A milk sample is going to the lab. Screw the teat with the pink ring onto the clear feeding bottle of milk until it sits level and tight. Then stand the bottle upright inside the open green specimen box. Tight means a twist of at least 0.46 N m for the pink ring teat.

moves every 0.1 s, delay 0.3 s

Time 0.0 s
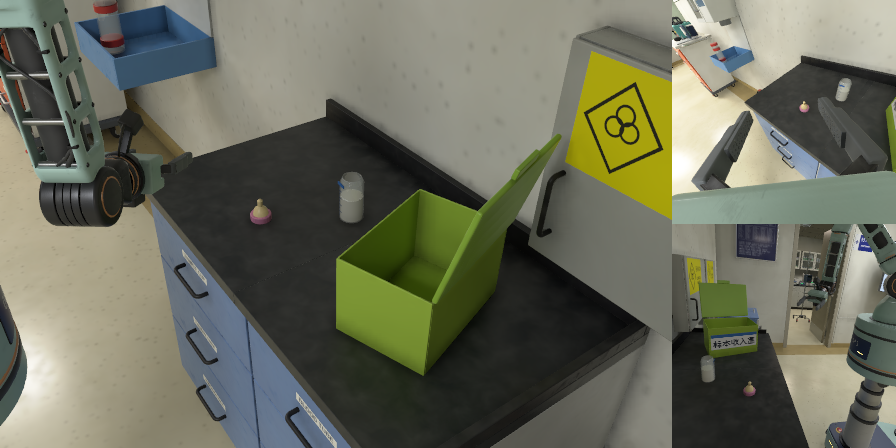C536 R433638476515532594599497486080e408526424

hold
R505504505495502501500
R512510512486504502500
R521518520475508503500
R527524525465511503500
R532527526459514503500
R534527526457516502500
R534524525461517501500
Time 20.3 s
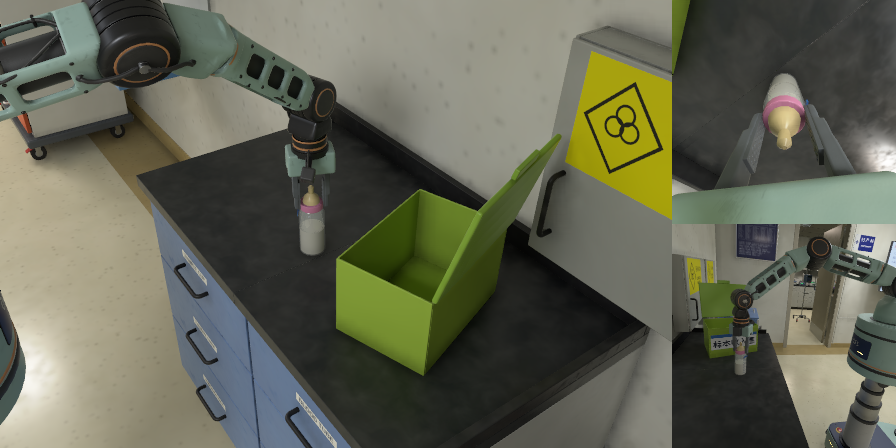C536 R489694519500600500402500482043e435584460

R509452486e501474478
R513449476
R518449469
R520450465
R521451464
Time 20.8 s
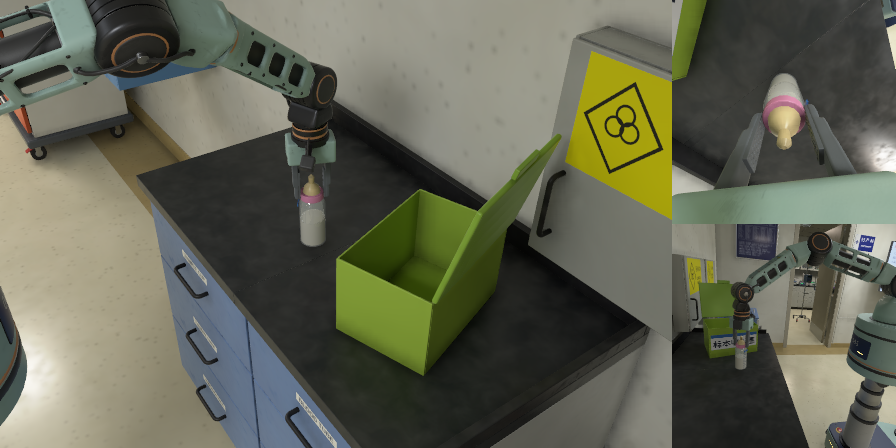C536 R490683516501600500401501483044e436575453

R522452464
R522452463
R523454461
R525459459
R529466456
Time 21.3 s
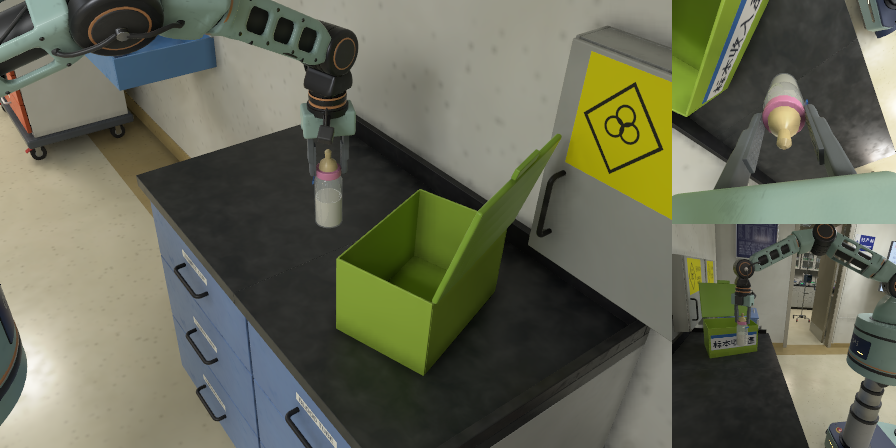C536 R500660500500600500401500483044e434564441

R532476453
R535486452e509516480
R534496454e513524481
R532503458e512527484
R526506466
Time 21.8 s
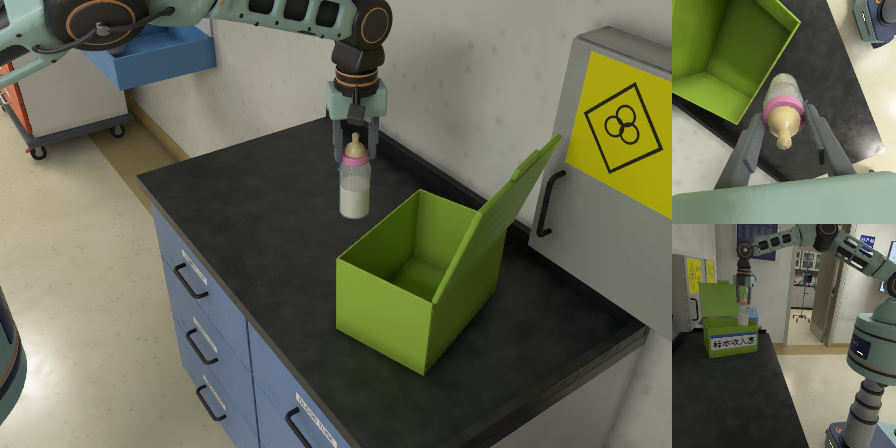C536 R511646483500600500401500483044e435563432

R519507475
R511504486
R505502493
hold
hold
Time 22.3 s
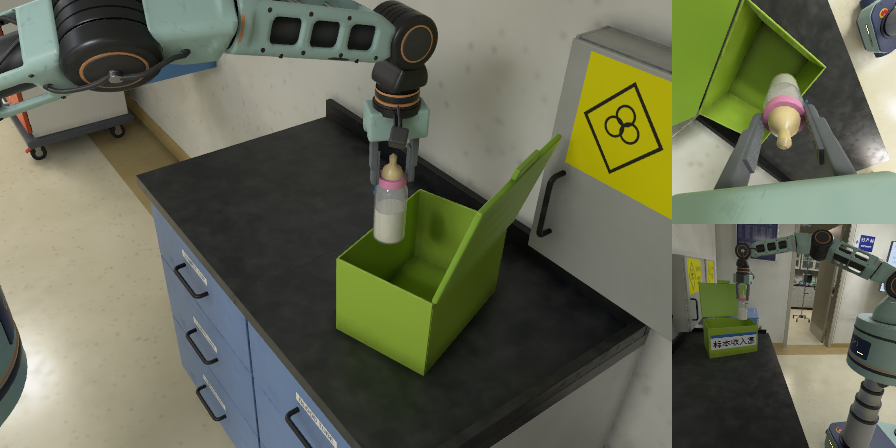C536 R523648467500600500401500483044e439572428

hold
R499510500
R499522500
R499541500
R500553500
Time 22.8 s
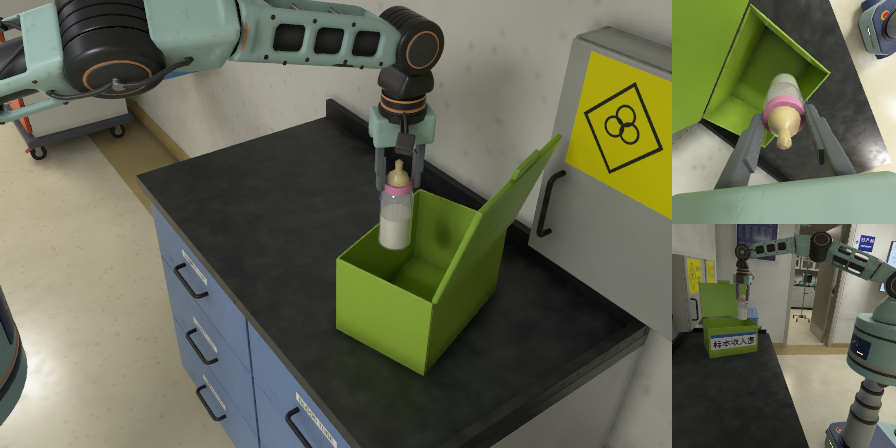C536 R524648466500600500401500483044e439573427

R500560500
R500562501
R500560500
R499557500
R499548499
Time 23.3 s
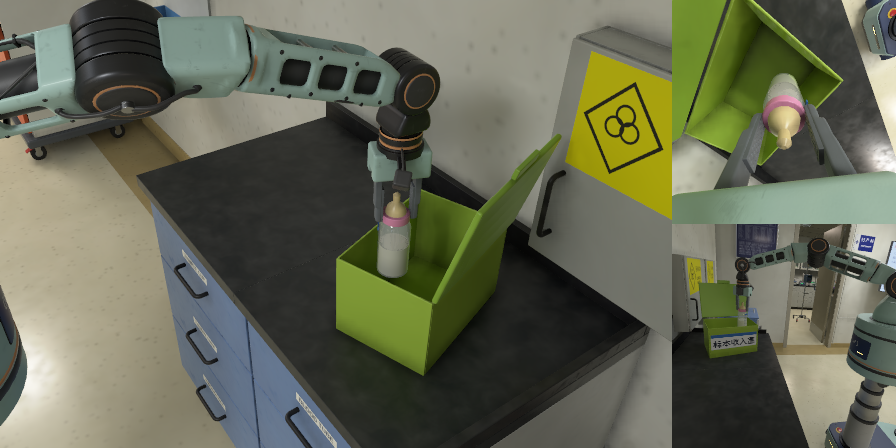C536 R524671466500600500401500483044e442584428

R499537500
R500525500
R500516500
R499509500
hold
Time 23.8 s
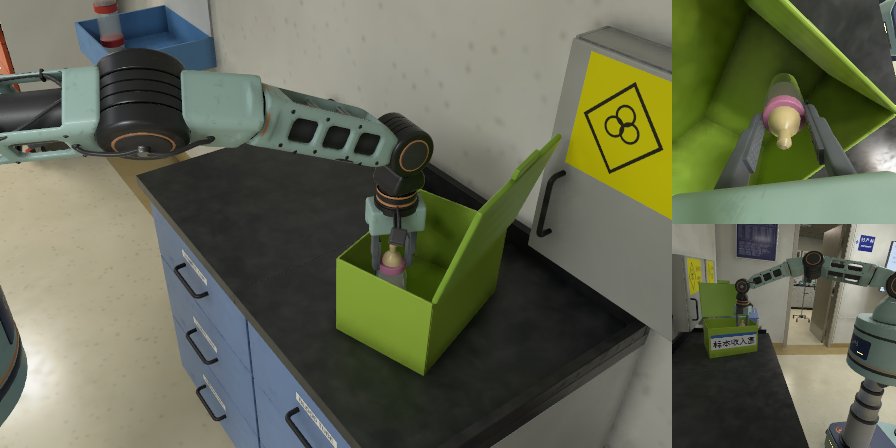C536 R524690466500600500401500483044e444596429

hold
R500503500500500500522
hold
hold
hold
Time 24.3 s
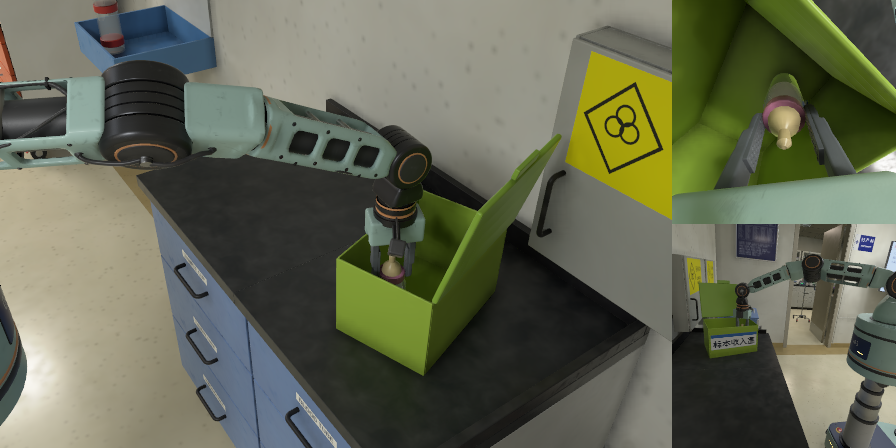C536 R524693466500600500401500483044e444598430

R499502500
hold
R499496500
R500487500
R500474500
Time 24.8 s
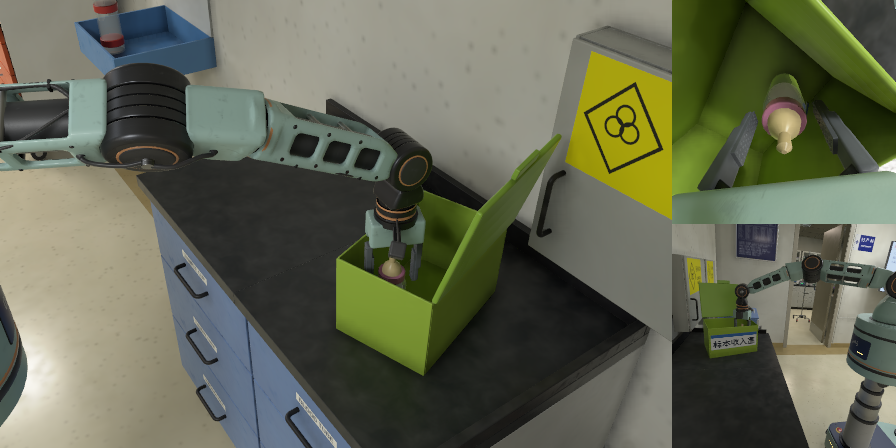C536 R524694466500600500401500483066e444598430

R501459500501500496500
R502452500502500492500
R503454500503500487500
R503461501504500484500
R503468501504500481500
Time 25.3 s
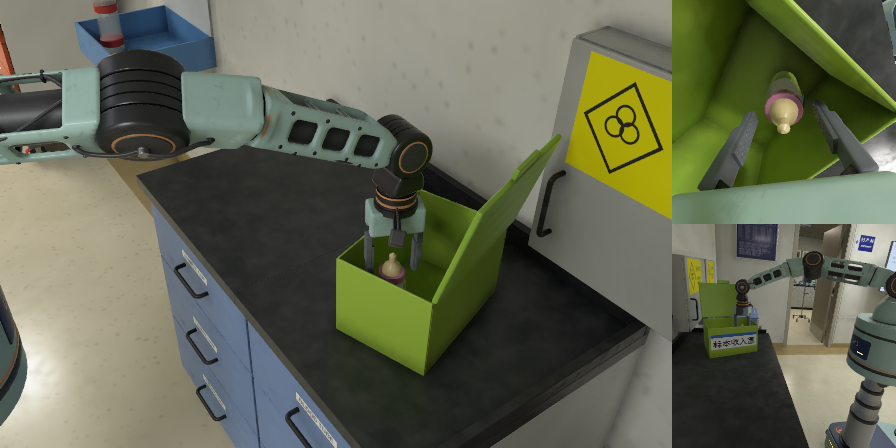C536 R524684467503600501401503483066e443588427

R502470501505500480500
R499468499505500479500
R494467499505500481500
R488469497504500485500
R484474497502500491500
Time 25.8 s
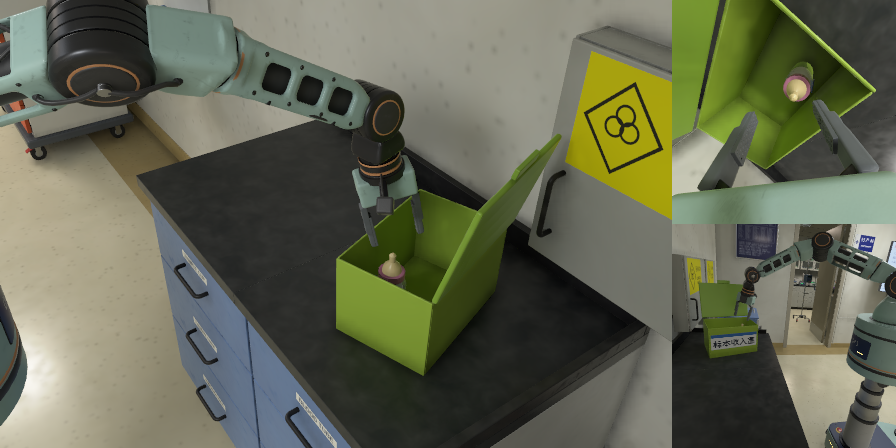C536 R526669467528596506406529484066e436565419

R488484497501500496500
R494492499
hold
hold
hold
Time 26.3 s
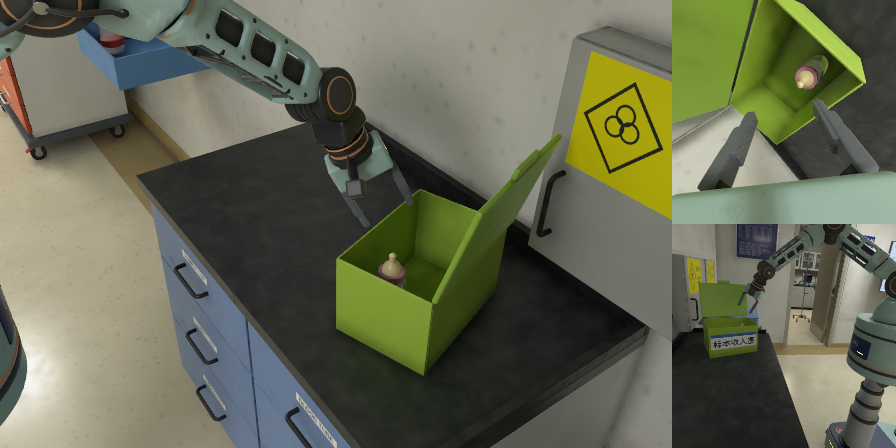C536 R521658466545589510412546486066e428550419

hold
hold
hold
hold
hold
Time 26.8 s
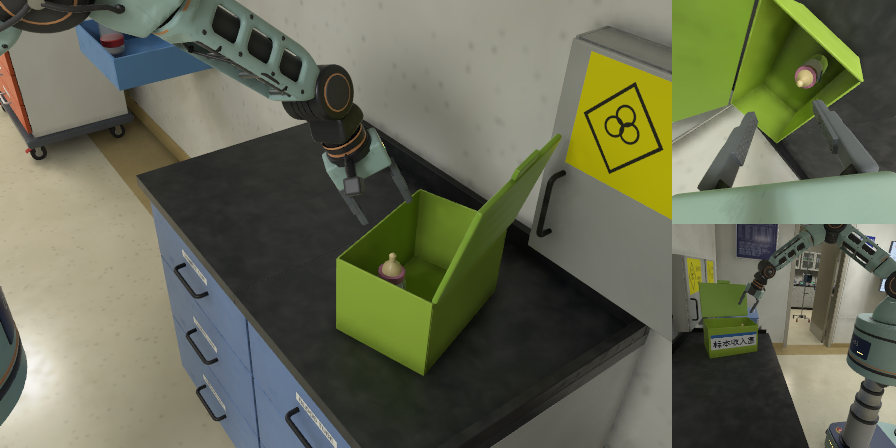C536 R521657466544589510412545486066e428550419

hold
hold
hold
hold
hold
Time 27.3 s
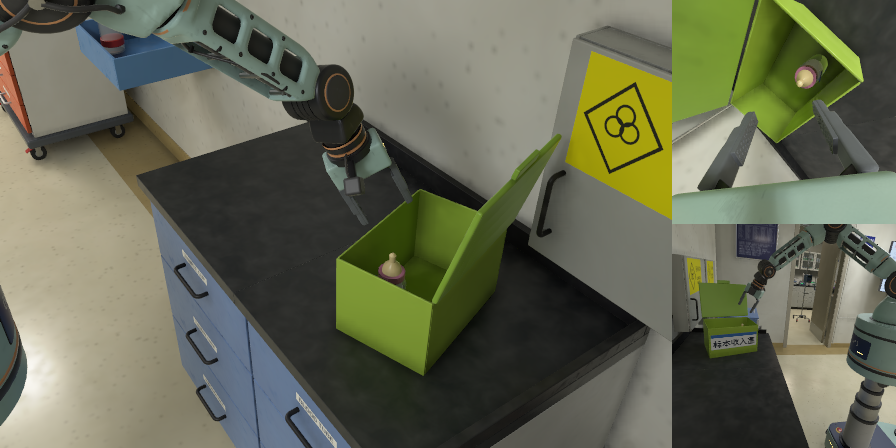C536 R521657466544589510412545486066e428550419

done
